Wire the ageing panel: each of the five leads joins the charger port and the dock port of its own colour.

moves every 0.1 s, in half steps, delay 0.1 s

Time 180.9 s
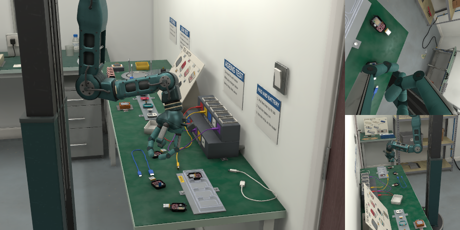C520 R484657578460576448415449491021t500482647i482489598m485509652e427611616

B460498558
B455497566
B451497572
R502500499 B450496574
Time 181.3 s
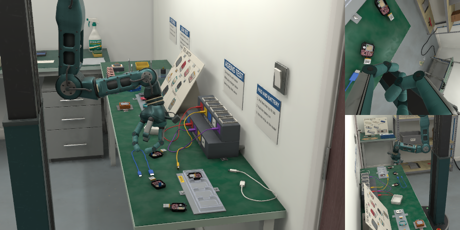C520 R471657589470576442418449476021t500482647i482489598m485509652e410611616

R502500499 B450496573
B452497569
B456497562
B463498555
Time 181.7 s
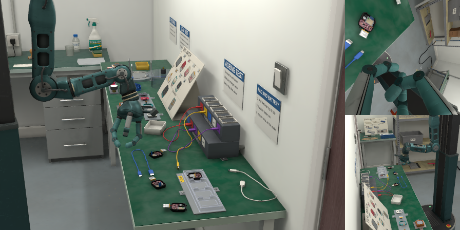C520 R454657598484576437425449459021t500482647i482489598m485509652e389611611

B471498543
B479499529
R506502501 B489499515
B499499507
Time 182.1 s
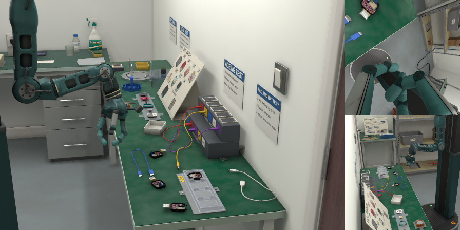C520 R443657601491576435430449450021t500482647i482489598m485509652e376611606

B511499513
B522500529
B532501546
B540502558
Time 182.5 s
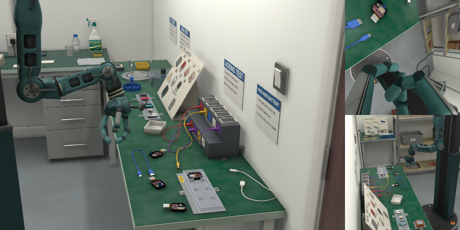C520 R448657608495576435433449446021t500482647i482489598m485509652e379611608

B547502566
B552503572
R500500504 B555504576
B555504576
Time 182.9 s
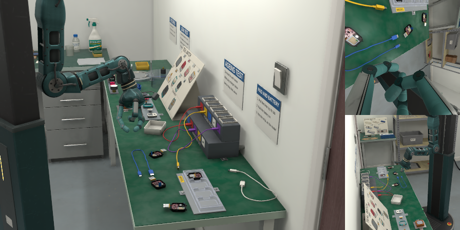C520 R462657636507576435445449434021t500482647i482489598m485509652e392611622

B552504572
B547503564
B541503555
B532502543
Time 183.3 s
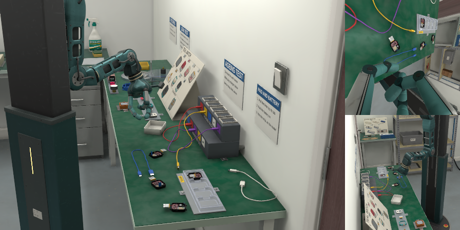C520 R469657669520576438459449425021t500482647i482489598m485509652e405611641

R497498495 B521501529
B510501512
R499498491
hold
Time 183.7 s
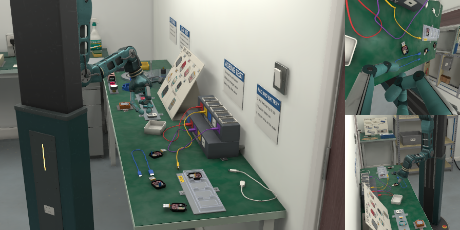C520 R470657681525575439465449422021t500482647i482489598m485509652e409611650

R500500496
hold
hold
hold
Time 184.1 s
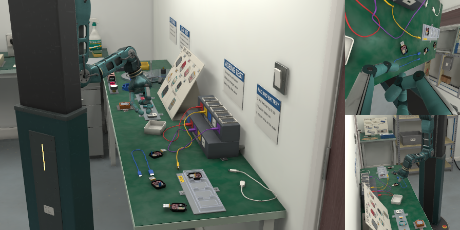C520 R470657679525576440465449422021t500482647i482489598m485509652e408611649

R500500500500502500500
hold
hold
hold
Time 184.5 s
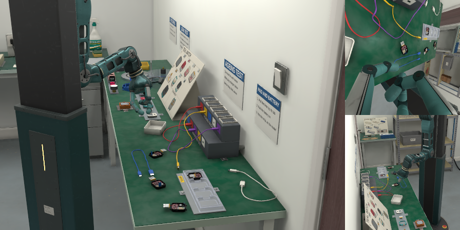C520 R470657680524576439464449422021t500482647i482489598m485509652e409611650

E492500
E472500
E444500
E414500
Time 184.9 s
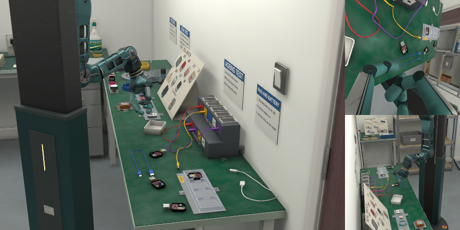C520 R470657680524576439464449422021t500482647i482489598m485509652e409611649

E386500
E363500
E346500
E337500
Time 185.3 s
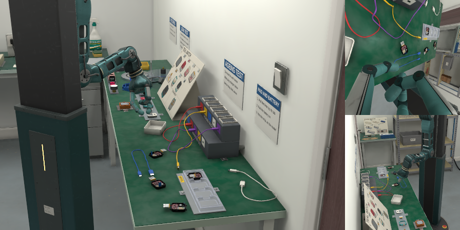C520 R470657680524576439464449422021t500482647i482489598m485509652e409611649

E336500
E343500
E357500
E379500
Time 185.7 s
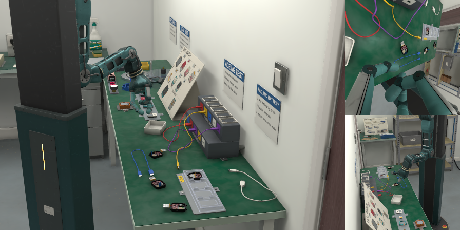C520 R470657680524576439464449422021t500482647i482489598m485509652e409611649

E406500
E438500
hold
hold
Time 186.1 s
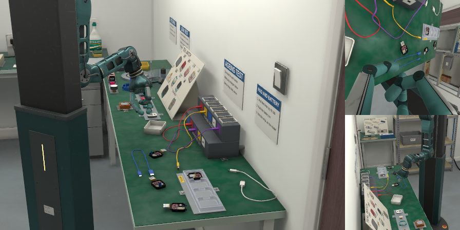C520 R470657680524576439464449422021t500482647i482489598m485509652e409611649

hold
hold
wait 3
R506500491502502501500
R511500482502506501500
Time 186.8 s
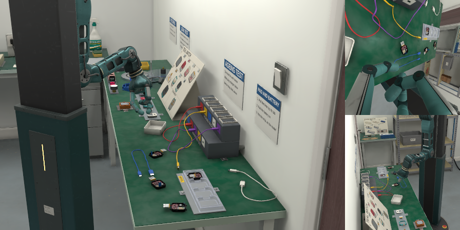C520 R470657680524576439464449422021t500482647i482489598m485509652e409611649

R517498474502510501500
R521498466504512499500
R528498456506516500500
R535500445508520500500
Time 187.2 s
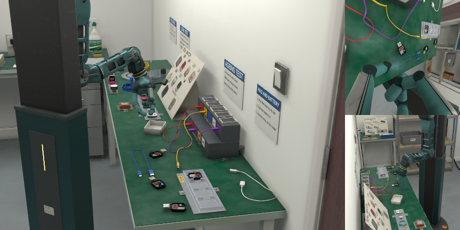C520 R473657674520577440459451423021t500482647i482489598m485509652e407611650

R545500431511524499500
R550500420511528499500
R554502413511532499500
R557506412513532497500
